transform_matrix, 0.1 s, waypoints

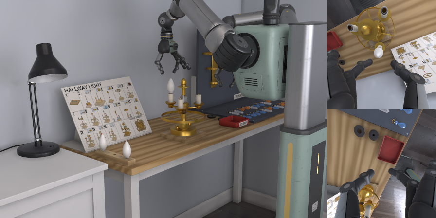R 480 -336 214, 0 -1 -100, -92 -39 0, 33, tips 0 -26 145, 23 103 129, 0 24 146, -23 100 132. L 588 -12 311, -6 0 -100, 44 90 -3, 42, tips 0 31 145, 23 -97 134, 0 -29 146, -23 -96 135. Base. Camera -858 1639 630, 65 -73 -23, -75 -67 0
right matrix: 0.390 -0.921 -0.001 0.480 -0.921 -0.390 -0.006 -0.336 0.005 0.004 -1.000 0.214; gripper: 0.033; thumb: 0.000 -0.026 0.145; index: 0.023 0.103 0.129; middle: 0.000 0.024 0.146; ring: -0.023 0.100 0.132
left matrix: -0.894 0.445 -0.058 0.588 0.446 0.895 -0.004 -0.012 0.051 -0.030 -0.998 0.311; gripper: 0.042; thumb: 0.000 0.031 0.145; index: 0.023 -0.097 0.134; middle: 0.000 -0.029 0.146; ring: -0.023 -0.096 0.135
base: 0.000 0.000 0.000

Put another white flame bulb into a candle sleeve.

right matrix: 0.390 -0.921 -0.002 0.481 -0.921 -0.390 -0.007 -0.335 0.005 0.005 -1.000 0.214; index: 0.023 0.102 0.130; middle: 0.000 0.025 0.146; ring: -0.023 0.102 0.129
left matrix: -0.896 0.440 -0.062 0.618 0.441 0.897 -0.005 0.089 0.054 -0.032 -0.998 0.292; gripper: 0.043; index: 0.023 -0.102 0.130; ring: -0.023 -0.103 0.130
base: 0.000 0.000 0.001
